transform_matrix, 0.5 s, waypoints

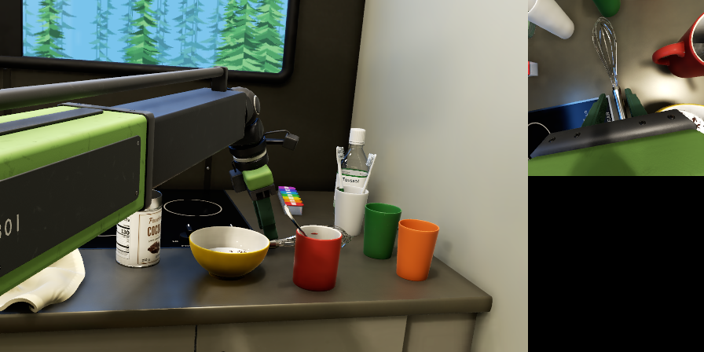R 542 840 52, 33 16 -93, 1 -99 -16, 40. Camera 227 -241 416, 26 94 -23, 97 -25 8
matrix: 0.945 0.011 0.328 0.542 -0.043 -0.987 0.157 0.840 0.325 -0.162 -0.932 0.052; gripper: 0.040

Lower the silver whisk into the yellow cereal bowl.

matrix: 0.939 0.013 0.344 0.541 -0.045 -0.986 0.161 0.840 0.341 -0.167 -0.925 0.023
